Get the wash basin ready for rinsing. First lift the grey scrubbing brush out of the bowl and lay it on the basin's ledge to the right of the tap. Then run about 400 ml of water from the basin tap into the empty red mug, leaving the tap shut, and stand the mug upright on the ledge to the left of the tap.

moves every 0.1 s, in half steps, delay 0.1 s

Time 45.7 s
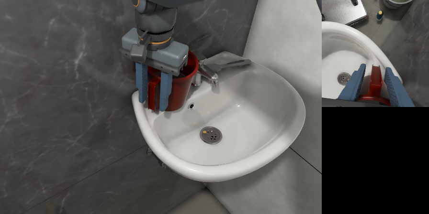C547 R499633380500600500412500547044e539513295

R489464466
R487450453
R490434443
R497430442
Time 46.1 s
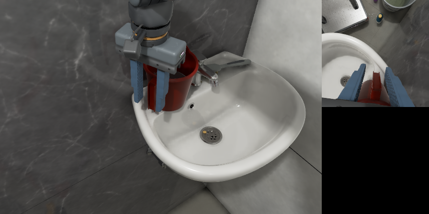C547 R497624371500600500412500547044e540509288

R503438450
R503456463
R500476481
hold
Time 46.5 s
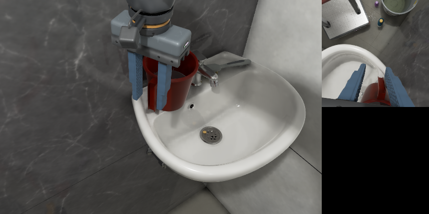C547 R497612362500600500412500547044e545503276

hold
hold
hold
hold
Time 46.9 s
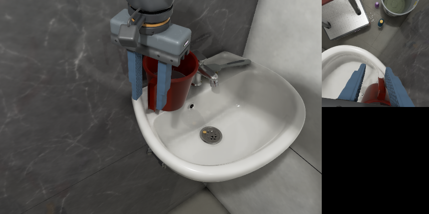C547 R497612362500600500412500547044e545503275

hold
hold
hold
hold
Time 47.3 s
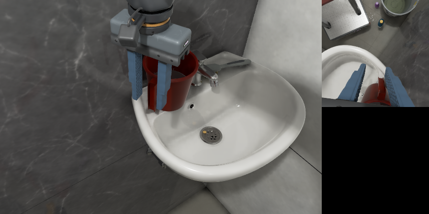C547 R497612362500600500412500547044e545503275

hold
hold
hold
hold
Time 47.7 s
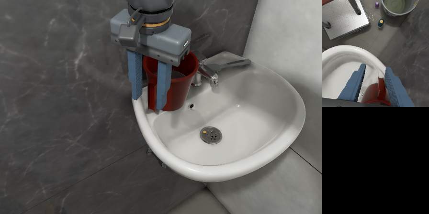C547 R497612362500600500412500547044e545503275

hold
hold
hold
hold
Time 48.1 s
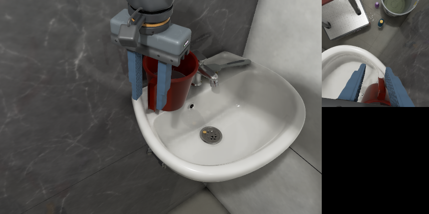C547 R497612362500600500412500547044e545503275

done
